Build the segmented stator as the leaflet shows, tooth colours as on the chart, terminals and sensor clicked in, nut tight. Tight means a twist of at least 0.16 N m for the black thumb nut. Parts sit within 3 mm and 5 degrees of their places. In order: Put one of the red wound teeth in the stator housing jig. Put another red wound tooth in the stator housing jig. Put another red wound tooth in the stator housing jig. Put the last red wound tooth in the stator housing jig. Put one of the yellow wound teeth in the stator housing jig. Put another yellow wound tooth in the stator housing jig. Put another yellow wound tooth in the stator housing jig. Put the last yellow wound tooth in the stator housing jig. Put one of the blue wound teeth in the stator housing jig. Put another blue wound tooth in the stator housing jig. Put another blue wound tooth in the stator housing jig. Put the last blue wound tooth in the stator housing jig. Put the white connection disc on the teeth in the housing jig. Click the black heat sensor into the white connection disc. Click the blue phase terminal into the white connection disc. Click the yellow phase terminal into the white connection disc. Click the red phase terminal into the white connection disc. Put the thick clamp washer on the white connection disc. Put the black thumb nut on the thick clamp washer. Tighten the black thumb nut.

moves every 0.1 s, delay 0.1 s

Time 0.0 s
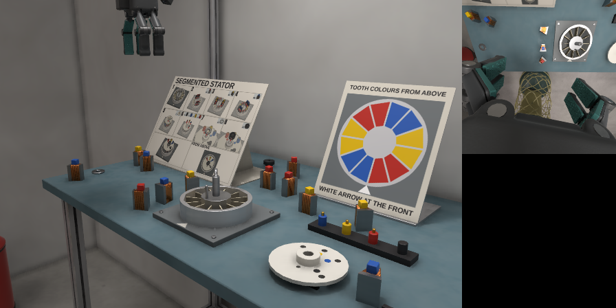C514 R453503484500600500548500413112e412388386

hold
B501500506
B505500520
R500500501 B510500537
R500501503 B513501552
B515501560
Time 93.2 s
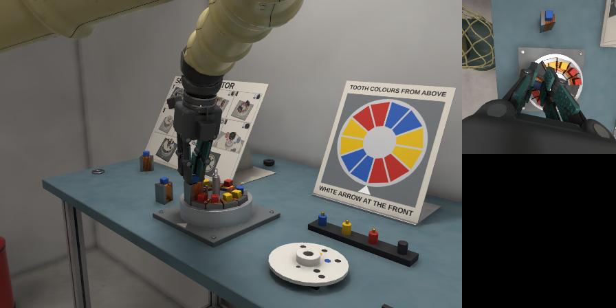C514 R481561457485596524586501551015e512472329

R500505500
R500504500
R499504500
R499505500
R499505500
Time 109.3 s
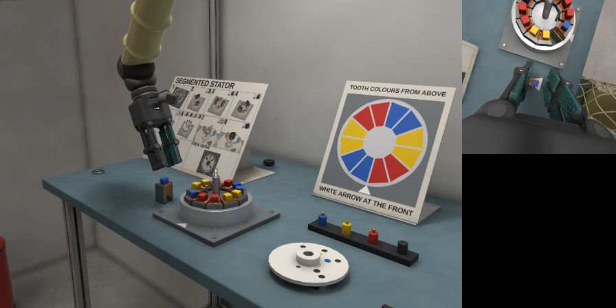C514 R463562483531591472432500427030e485433415

R500506499
R500513499
R500516500e503510508
R500515501e503510507
R500512500e502508506
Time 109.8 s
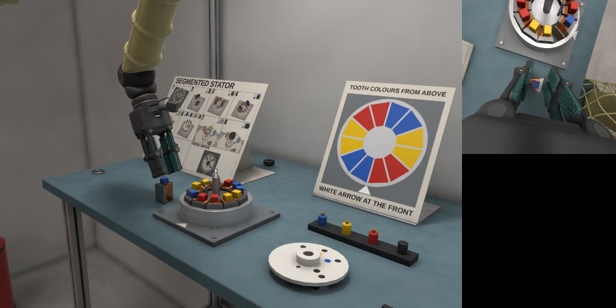C514 R463568483531591471432500427030e486437418

R499508499
R499503500500500500500
hold
hold
R500500500500500500470
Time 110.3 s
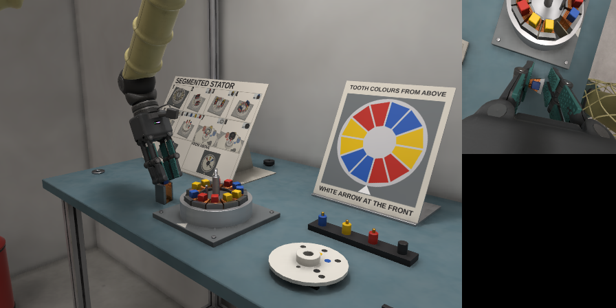C514 R463570483531591471432500427030e486438419

hold
hold
hold
R500498500
R501489498
R503479495500502500500e500489486
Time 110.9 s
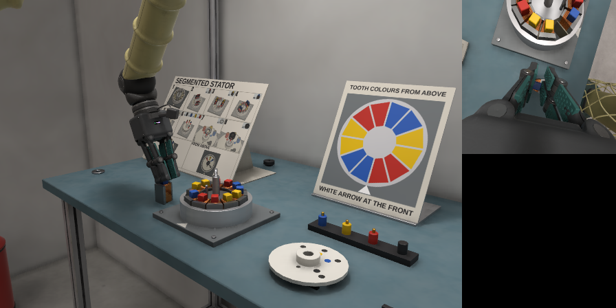C514 R463570482531591471432500427015e486437418

R507472489500510500500e503487477
R511471482500518500500e502484473
R514471480500522500500e484466480
R515472477499525500500e461448492
R515472477500527500500e450444496
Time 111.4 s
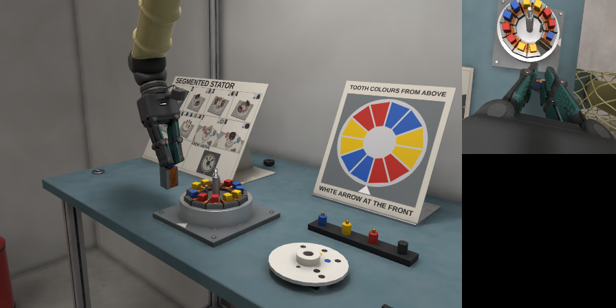C514 R469556474522591464415500448015e480422408

R516473476500528499500e453452495
R520478473500527499500e461464496
R521487473500525500500e469474498
R516501479500518500500e478486507
R509512487500510499500e484496516
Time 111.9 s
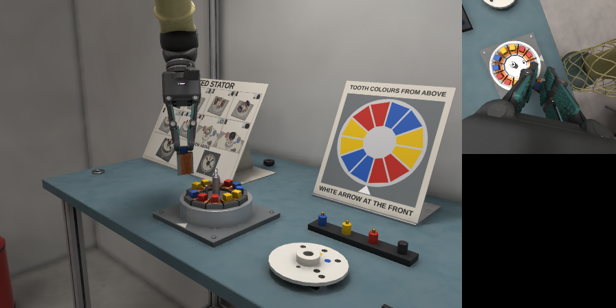C514 R479546461502591458400499494015e461404406

R504517494499504499500e484500523
R502515498e484502524
R500508500e486500517
Re489498510
hold
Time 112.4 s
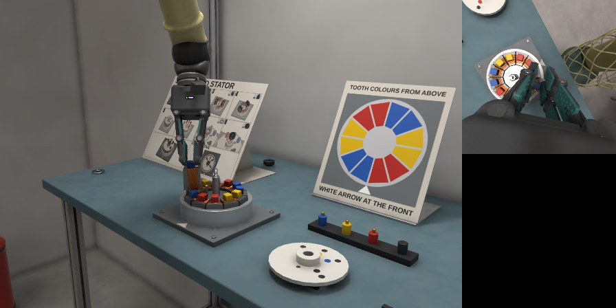C514 R480553458500591458400500499015e454404416

R500499500
hold
hold
hold
hold
R500500500
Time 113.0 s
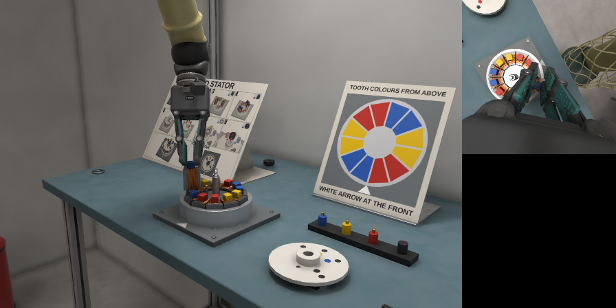C514 R480553458501591458400500499015e454404416

R500505500500501500500e497503508
R500510500499501500500e494505515
R500512501e490506520
R500513501e486505523
R499513500e484506524
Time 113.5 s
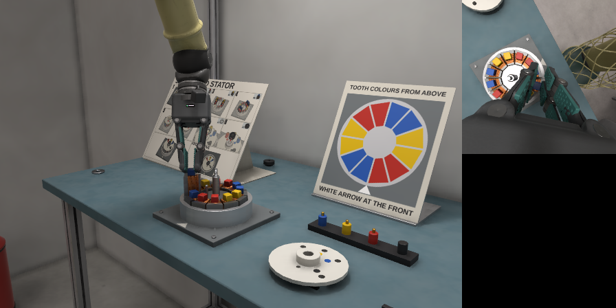C514 R481559458500590457400500500015e450407424

R499513500e484506523
R500513500e484507523
R500513500e485508522
R499511500e488508517
R500507500e491506512
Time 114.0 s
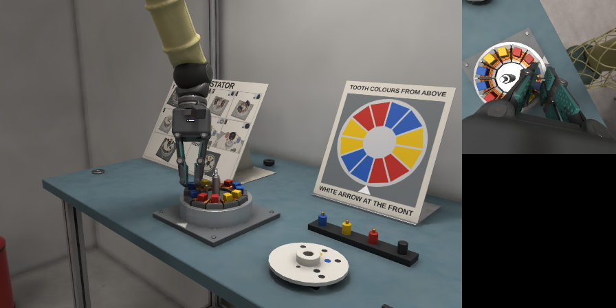C514 R481567458500590457400500500015e442411435

R500502500e495503507
R500500500e499500502
hold
hold
R500500500500500500514
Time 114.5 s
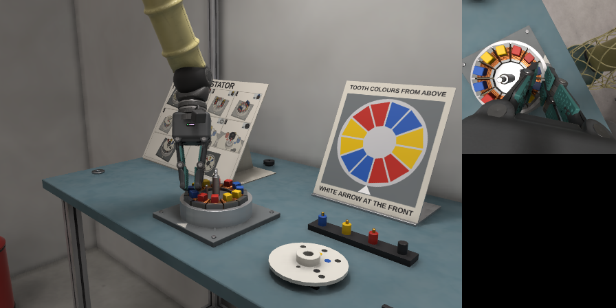C514 R481567458500590457400500500015e441411437

R500500500500500500508
hold
hold
hold
hold
R499489500
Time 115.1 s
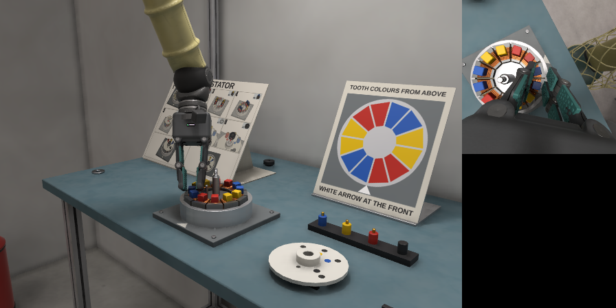C514 R481568458500590457400500500024e441411437

R500477498
R502469490501500500500
R506469479502500500500
R514475463505499500500e505474455
R522482452509498500500e516475444
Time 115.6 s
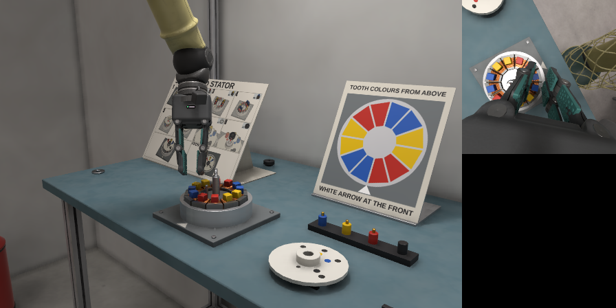C514 R483555452501591459400501500024e439400423

R530491446511497501500e523480440
R535499447511497500500e529488441
R539506451511498500500e535497441
R544510455511498500500e538503441
R547514460511497500500e542511441
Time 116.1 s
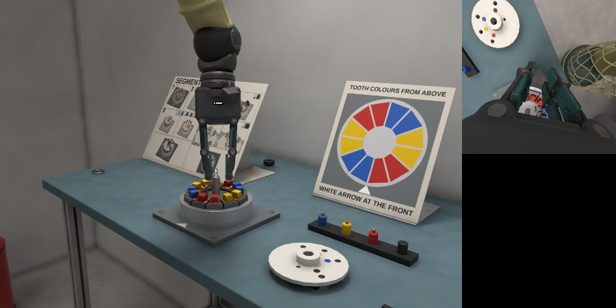C514 R501553425500598479400500496024e456395390

R549517464511497500500e543517440
R549520471510498500500e542523446
R547521477509498499500
R539521485506498499500
R530520490503499499500
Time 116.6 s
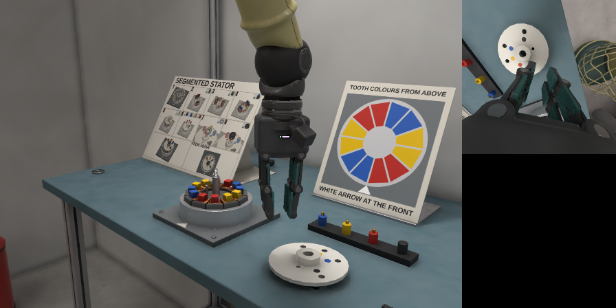C514 R527563409500600498400500491024e478407363

R519517496501500499500
R509513500
R503507501
R500503500
hold
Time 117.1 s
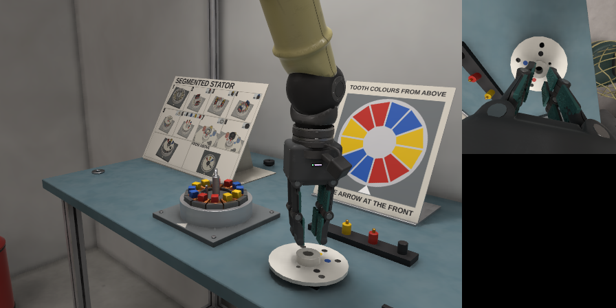C514 R534570407500600500400500491024e483413363

hold
R500500501
Re502501495
hold
hold
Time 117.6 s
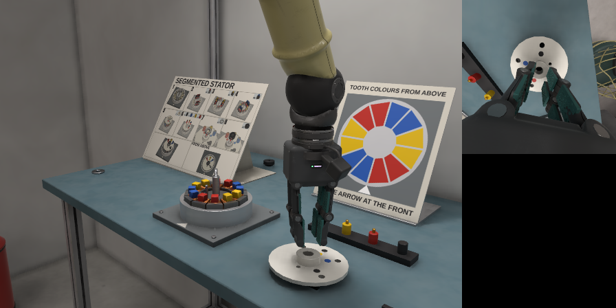C514 R534571407500600500400500491024e484413362

R499499500500500500528
hold
hold
hold
R500501500
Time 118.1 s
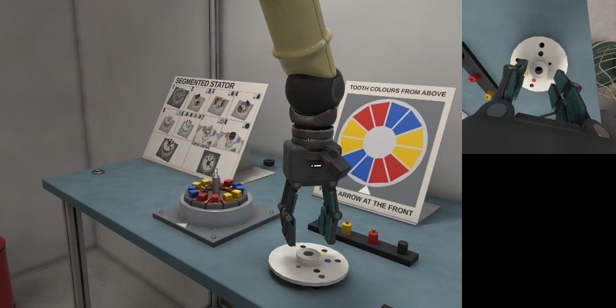C514 R534570407500600500400500491052e484413362

R500506500
R500512499
R500515499
R500515499
R500511500
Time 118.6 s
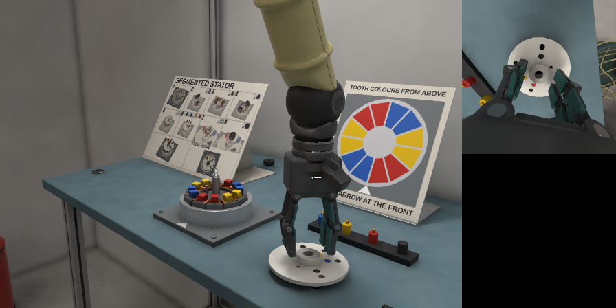C514 R535577406500600500400500491052e487416365

R500507500
R499503500
R499501500
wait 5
R499499501
hold
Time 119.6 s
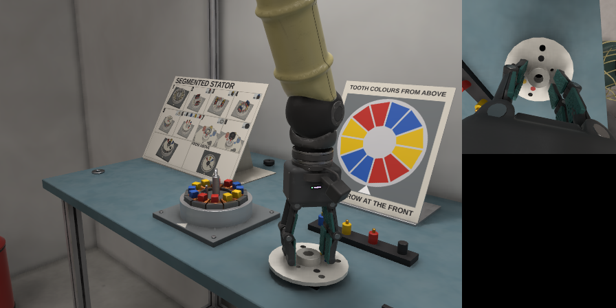C514 R535579406500600500400500491052e488417366

hold
hold
R500499500500500500460
R500499500500500500460
R499499500500500500460
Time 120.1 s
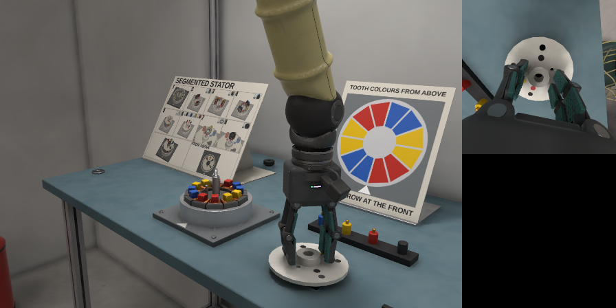C514 R535578407500600500400500491038e488417366

R499500500500500500461
hold
hold
R499494501
R499484501
R494472508e485484493
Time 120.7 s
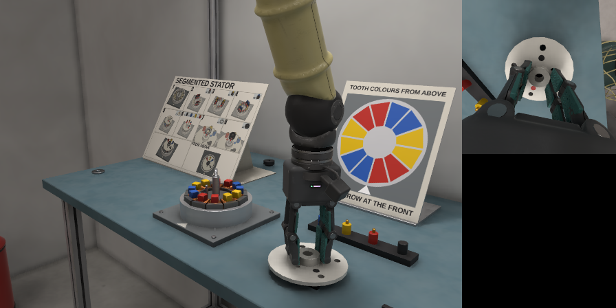C514 R534577407500600500400500491038e486415365

R485464519e479478499
R477462531e474475510
R471465540e473476518
R466470546e473479523
R465474548e475482526
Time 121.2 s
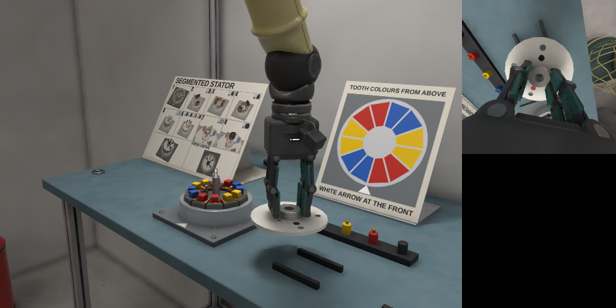C514 R523559421501600500400501491038e472403372

R464478548e476485527
R464481549e477488528
R465485549e479491528
R466490547e482494528
R469495542e486497527
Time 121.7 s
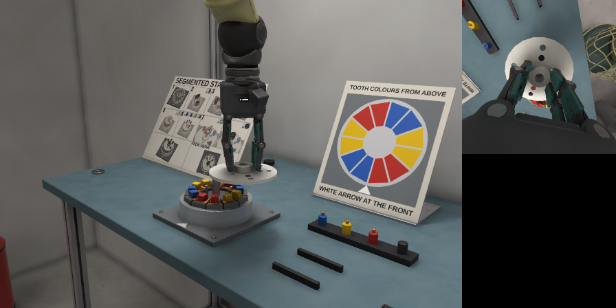C514 R504549446501600499400501491038e459396388

R474501535e490500525
R482506525
R490509515
R495509507
hold
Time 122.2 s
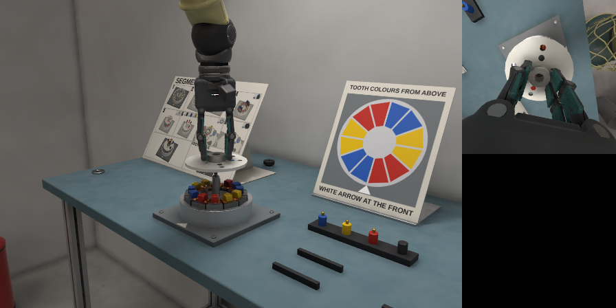C514 R494551460500600500400500491038e456398399

R500501501
hold
hold
hold
R499500500
R500503500
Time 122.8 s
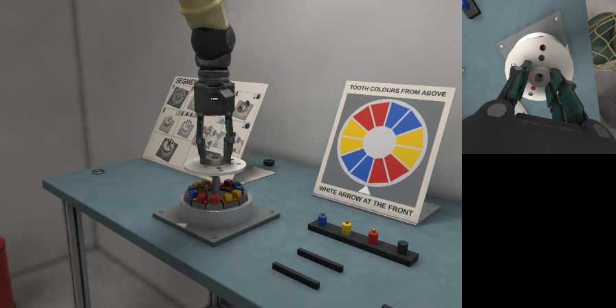C514 R493552461500600500400500491038e456398399

R500505501
R500505501
R500505501
R500505500
R500505500
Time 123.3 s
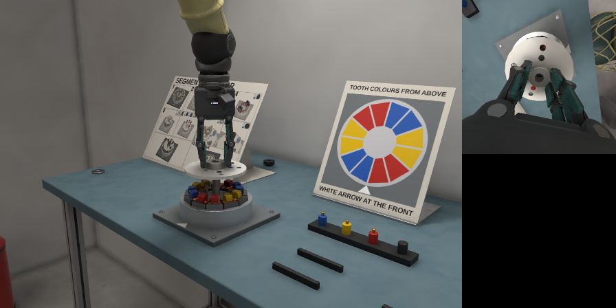C514 R494555461500600500400500491038e457399401

R500505500
R500505500
R499505500
R499505500
R500505500
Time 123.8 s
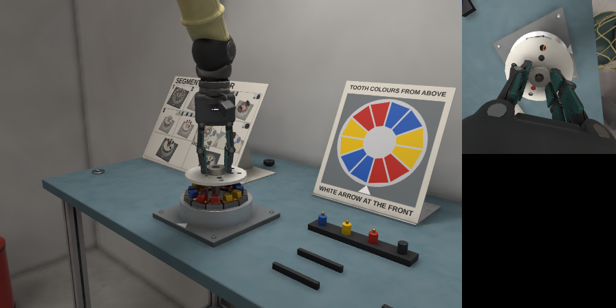C514 R494558461500600500400500491038e458401403

R500505500
R500505500
R500505500
R500505500e503503501
R499505500e503503501
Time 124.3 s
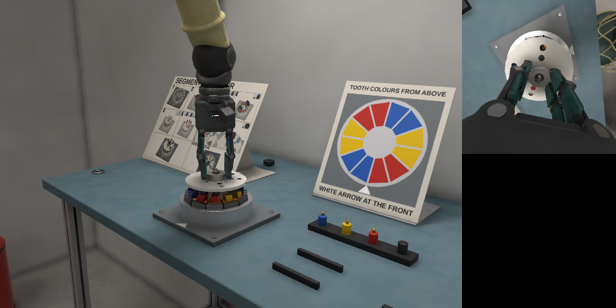C514 R494561461500600500400500491038e460403405

R499505500e502503502
R500505500e502503503
R500505500e502503503
R500505500e502502503
R499506500e502503503
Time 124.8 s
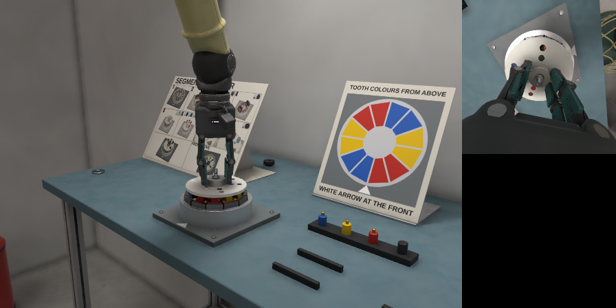C514 R494564461500600500400500491038e461404406

R500500500
hold
hold
hold
hold
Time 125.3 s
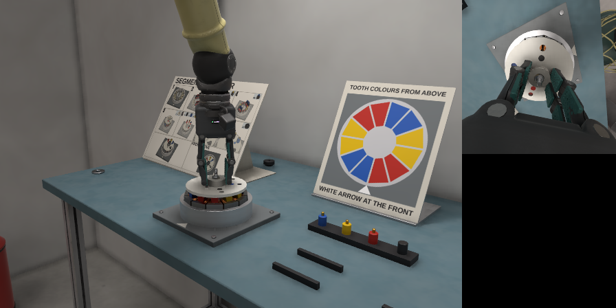C514 R494564461500600500400500491038e461404406

hold
R499500501500500499514
R499500501500500499508
hold
hold
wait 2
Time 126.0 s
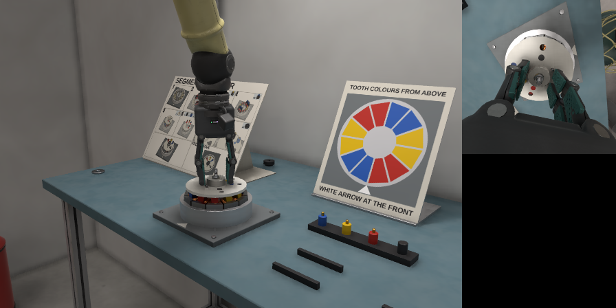C514 R494564461501600500400501491046e460404407

R500498500
R500489500
R500481500
R501477498
R506479496
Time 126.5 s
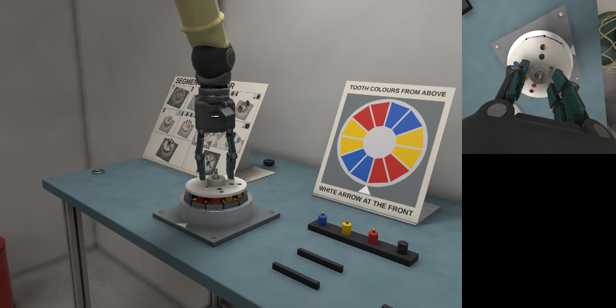C514 R494558461501600500400501491046e457400403

R519484490500499501500e508496477
R533490483e519502472
R545496475500498500500e525508471
R551500472500497500500e527512471
R552503472500497500500e529515472
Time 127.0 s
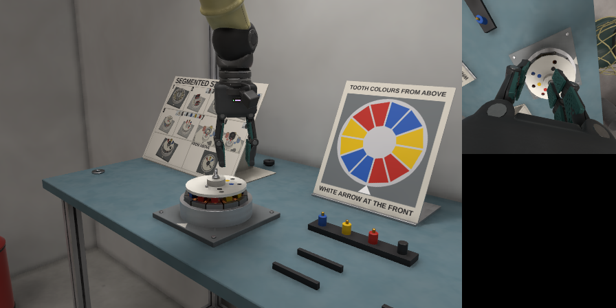C514 R510552452500600500401500488046e467402388

R553505471500496500500e529517474
R554507471500496499500e528519475
R554508471499496499500e528521476
R553509471499496499500e527523477
R552511471500497499500e526524478
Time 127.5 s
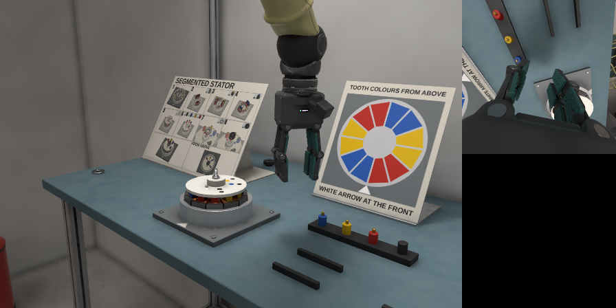C514 R540555437500600500402500481046e483413374

R552513471500497500500e526527480
R552513473500496500500e525528482
R548515475500497499500e523529485
R543516477500498499500e521528488
R535516481500498499500e518525492
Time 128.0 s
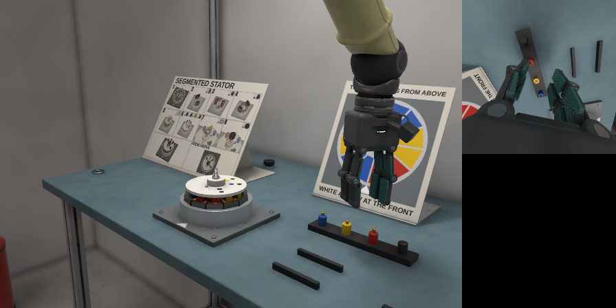C514 R567563423499600501403499475046e497429364

R526516486e514521496
R516515492e510515500
R507512497e506510501
R502507500e503505502
Re501502501
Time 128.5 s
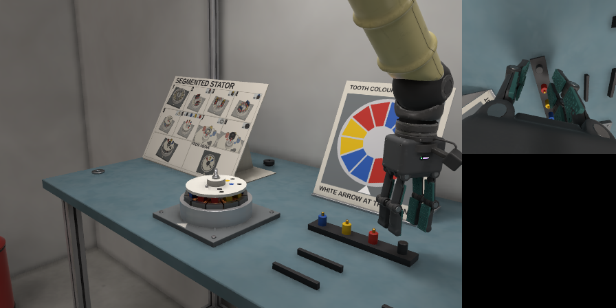C514 R578571417499600501403499474046e502437363

hold
hold
R499500500
hold
hold
hold
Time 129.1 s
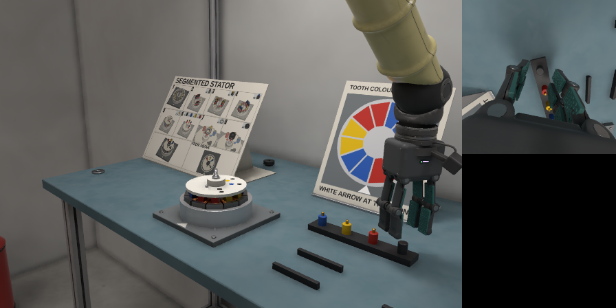C514 R578572417500600501403500474046e502437363

R499505499499500500480
R498512498
R498516498
R499515499
R500511500
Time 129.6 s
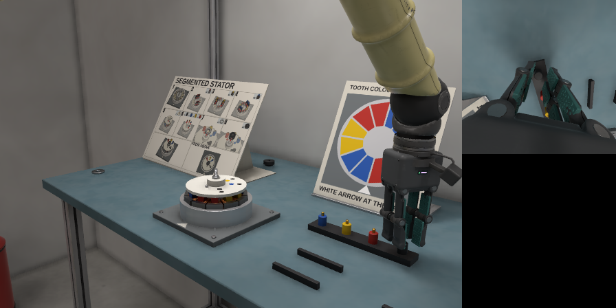C514 R578578416500600500403500474026e504440365

R499507501
R499503501
hold
hold
R499499500500500500474
hold
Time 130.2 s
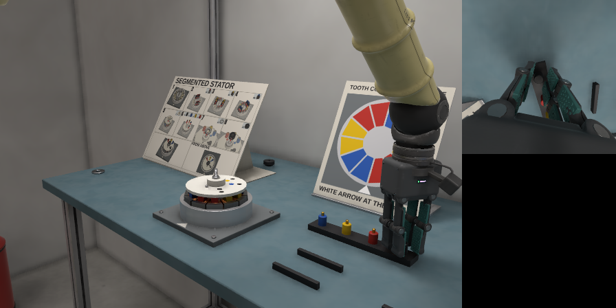C514 R578580416500600500403500474026e504441366

hold
hold
R499498500
R498490501e498496494
R495481502
